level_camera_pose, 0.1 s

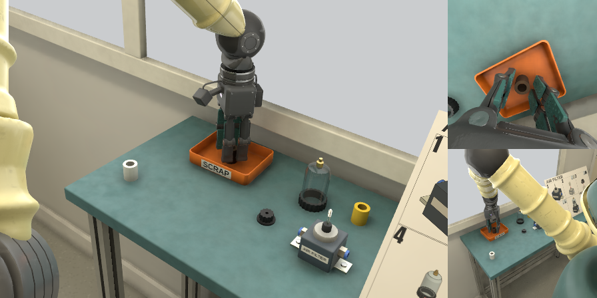R 43 515 805, 0 100 -1, -23 0 97, 38. Camera 1353, 3 54 84, 100 -5 0
R511629451500600499477500597038

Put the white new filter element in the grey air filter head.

R511628451500600499471500596038
